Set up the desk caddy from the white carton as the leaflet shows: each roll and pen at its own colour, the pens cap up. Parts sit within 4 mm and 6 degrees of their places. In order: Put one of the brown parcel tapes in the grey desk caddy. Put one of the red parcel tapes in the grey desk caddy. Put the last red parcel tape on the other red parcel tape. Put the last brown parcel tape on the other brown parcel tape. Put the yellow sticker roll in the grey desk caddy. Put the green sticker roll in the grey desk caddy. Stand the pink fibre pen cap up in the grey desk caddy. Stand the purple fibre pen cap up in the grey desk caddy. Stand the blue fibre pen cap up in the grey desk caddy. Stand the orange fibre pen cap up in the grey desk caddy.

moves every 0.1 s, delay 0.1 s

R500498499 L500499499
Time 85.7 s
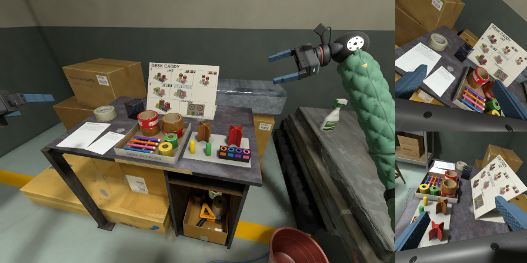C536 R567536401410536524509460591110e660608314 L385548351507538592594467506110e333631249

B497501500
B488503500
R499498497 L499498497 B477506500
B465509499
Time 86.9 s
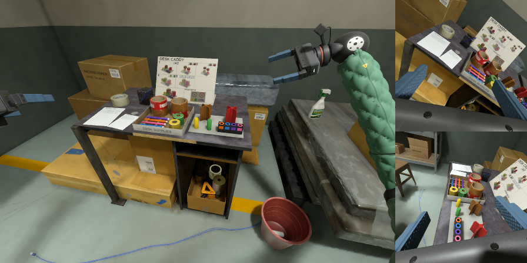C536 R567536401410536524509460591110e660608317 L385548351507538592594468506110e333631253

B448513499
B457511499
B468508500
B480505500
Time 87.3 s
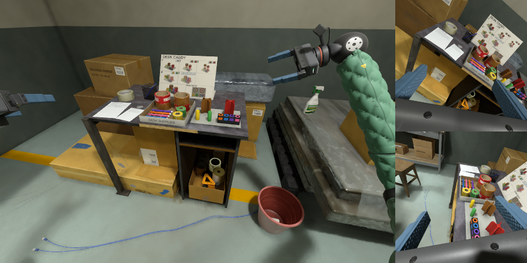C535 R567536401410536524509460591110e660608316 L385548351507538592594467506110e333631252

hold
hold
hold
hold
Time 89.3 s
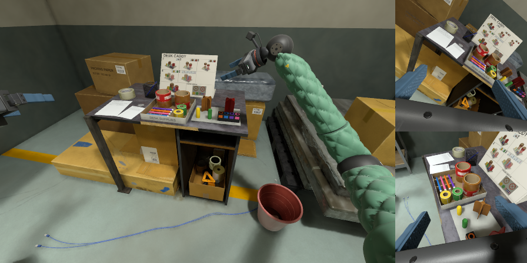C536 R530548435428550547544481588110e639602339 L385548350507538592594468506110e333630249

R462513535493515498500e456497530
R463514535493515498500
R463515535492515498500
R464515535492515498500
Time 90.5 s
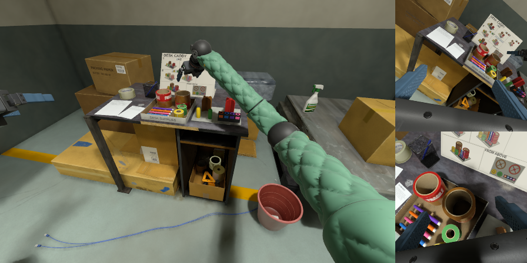C536 R483569478467574558587499550110e584589368 L386548350507538592594467506110e333630249

R476518522496509499500
R486515513
R496508506
R499502501500501500500
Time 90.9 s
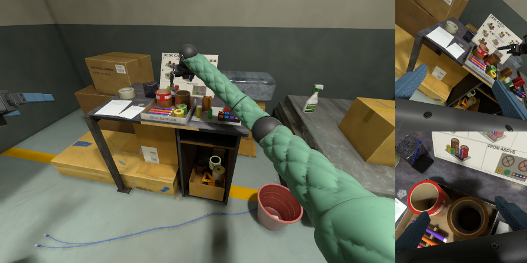C536 R474577486474578557591500541110e568585371 L386548350507538592594467506110e333630249

hold
hold
hold
hold
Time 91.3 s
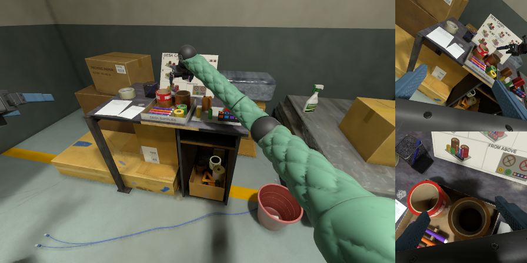C536 R474577487475578558592500540110e567585371 L386548350507538592594467506110e333630249

R503498499
R503497498
hold
hold
hold
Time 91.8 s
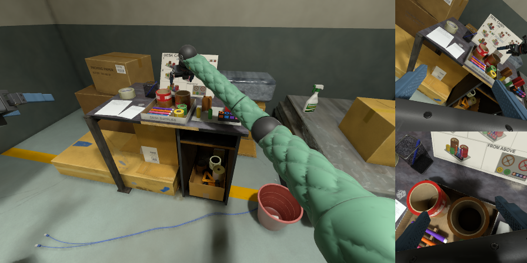C536 R474577486475578558592500540110e568585371 L386548350507538592594467506110e333630249

R503508500
R504519501
R504532501
R502536500
R501536499
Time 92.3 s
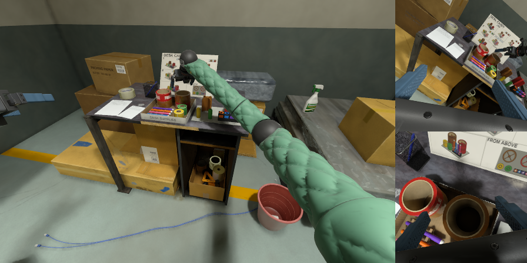C536 R475584487475578558592500540110e569589370 L386548350507538592594467506110e333630249

R501530499e495519494
R501520499
R501513499
R501507499
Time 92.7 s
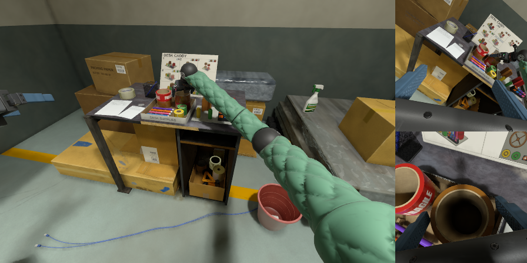C536 R475597487475578558592500540110e570596367 L386548350507538592594467506110e333630249

hold
hold
R501497499500500500476
hold
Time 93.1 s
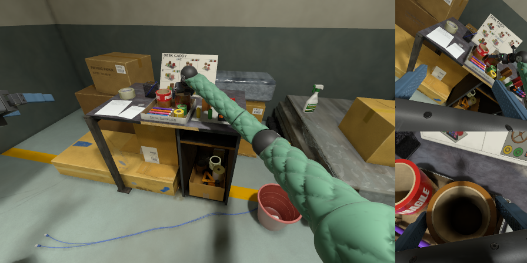C536 R475600487475578558592500540110e570597367 L386548350507538592594467506110e333630249

hold
hold
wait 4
R500498499
hold
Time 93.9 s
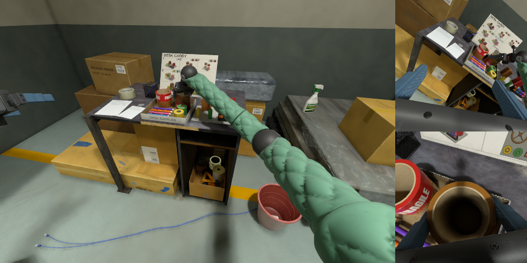C536 R475599487475578557592500540096e570597367 L386548350507538592594467506110e333630249

hold
hold
R501488499
R504478498
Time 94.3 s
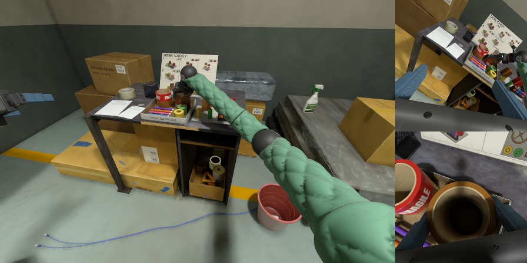C536 R475599487475578557592500540096e570597367 L386548350507538592594467506110e333630249

R516471494
R531472489500499501500
R542474486
R545478484
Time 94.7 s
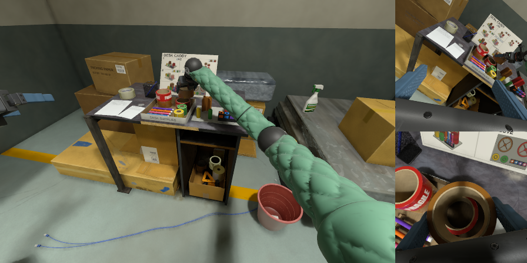C536 R483589484474578558591500541096e575594368 L386548350507538592594467506110e333630249

R545483484
R545485484e531505492
R544489485e528507491
R542492486
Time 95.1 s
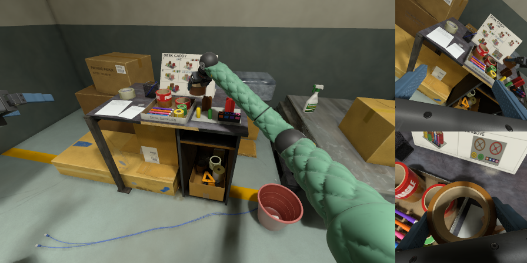C536 R501582478474578558591500541096e591595365 L386548350507538592594467506110e333630249

R532498489
R522503492
R511503496
hold
